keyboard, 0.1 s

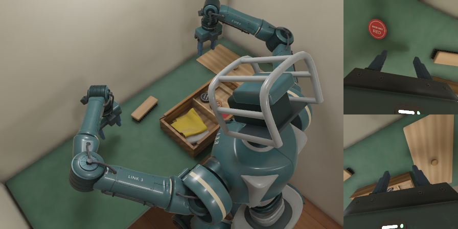R 140 850 1006, -2 100 1, 83 1 55, 61. L -255 930 635, 0 100 0, 66 0 75, 72. Base. Camera 1013, -1 80 60, 100 2 0

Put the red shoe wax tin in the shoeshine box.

L> a19 f8 s7
